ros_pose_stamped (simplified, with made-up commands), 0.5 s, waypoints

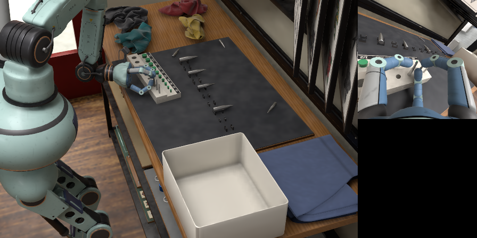R 387 112 79, 88 -47 -8, -48 -88 -5, 16, tips 0 -19 132, 15 8 132, -10 8 130. Base. Camera -45 -1430 1151, 25 74 -62, 94 -34 -3
pose: {position: {x: 0.3872, y: 0.1115, z: 0.0795}, orientation: {x: 0.709, y: -0.197, z: 0.661, w: 0.149}}
gripper: {position: 0.0165}
thumb: {thumb_x: 0.0000, thumb_y: -0.0190, thumb_z: 0.1323}
index: {index_x: 0.0148, index_y: 0.0084, index_z: 0.1324}
middle: {middle_x: -0.0100, middle_y: 0.0079, middle_z: 0.1297}
base: {forward: 0.0000, left: 0.0000, turn_left: 0.000}

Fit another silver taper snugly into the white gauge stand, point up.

pose: {position: {x: 0.3873, y: 0.1112, z: 0.0820}, orientation: {x: 0.708, y: -0.197, z: 0.661, w: 0.149}}
gripper: {position: 0.0252}
thumb: {thumb_x: 0.0000, thumb_y: -0.0184, thumb_z: 0.1323}
index: {index_x: 0.0149, index_y: 0.0082, index_z: 0.1323}
middle: {middle_x: -0.0247, middle_y: 0.0114, middle_z: 0.1351}
